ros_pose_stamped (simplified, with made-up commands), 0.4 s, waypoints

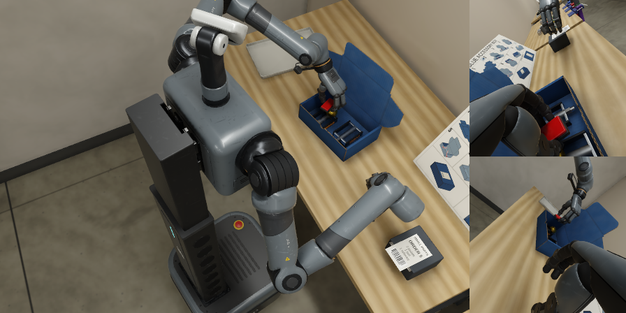R 392 -321 951, 16 3 -99, 36 93 9, 50, tips 17 14 124, 27 80 125, 6 80 125, -16 80 121. L 519 56 929, -2 -1 -100, -21 98 0, 29, tips 16 -23 124, 26 -69 125, 6 -69 124, -13 -42 57. Base. Camera -283 -660 2219, 27 47 -84, 83 -55 -5
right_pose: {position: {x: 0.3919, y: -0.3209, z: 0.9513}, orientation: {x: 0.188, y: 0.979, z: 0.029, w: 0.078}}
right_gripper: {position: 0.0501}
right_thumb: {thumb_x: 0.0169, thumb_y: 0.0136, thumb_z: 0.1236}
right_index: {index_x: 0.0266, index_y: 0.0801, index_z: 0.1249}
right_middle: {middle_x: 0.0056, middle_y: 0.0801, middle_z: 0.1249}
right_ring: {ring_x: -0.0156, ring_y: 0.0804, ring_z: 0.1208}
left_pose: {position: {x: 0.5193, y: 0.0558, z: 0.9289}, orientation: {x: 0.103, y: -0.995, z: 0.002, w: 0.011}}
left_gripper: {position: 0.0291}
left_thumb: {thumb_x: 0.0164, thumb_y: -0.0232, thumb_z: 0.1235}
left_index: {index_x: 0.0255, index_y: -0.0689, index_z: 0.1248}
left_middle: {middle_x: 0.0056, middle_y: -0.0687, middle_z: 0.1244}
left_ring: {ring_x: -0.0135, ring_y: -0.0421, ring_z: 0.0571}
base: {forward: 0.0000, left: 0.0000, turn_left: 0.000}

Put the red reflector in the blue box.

right_pose: {position: {x: 0.3918, y: -0.3219, z: 0.9510}, orientation: {x: 0.188, y: 0.978, z: 0.030, w: 0.080}}
right_gripper: {position: 0.0505}
right_thumb: {thumb_x: 0.0170, thumb_y: 0.0135, thumb_z: 0.1236}
right_index: {index_x: 0.0270, index_y: 0.0803, index_z: 0.1249}
right_middle: {middle_x: 0.0056, middle_y: 0.0800, middle_z: 0.1249}
right_ring: {ring_x: -0.0159, ring_y: 0.0802, ring_z: 0.1208}
left_pose: {position: {x: 0.5157, y: -0.0260, z: 0.9279}, orientation: {x: 0.019, y: -1.000, z: 0.007, w: 0.012}}
left_gripper: {position: 0.0147}
left_thumb: {thumb_x: 0.0174, thumb_y: -0.0339, thumb_z: 0.1216}
left_index: {index_x: 0.0255, index_y: -0.0638, index_z: 0.1236}
left_middle: {middle_x: 0.0056, middle_y: -0.0644, middle_z: 0.1231}
left_ring: {ring_x: -0.0133, ring_y: -0.0413, ring_z: 0.0575}
base: {forward: -0.0003, left: 0.0000, turn_left: -0.001}
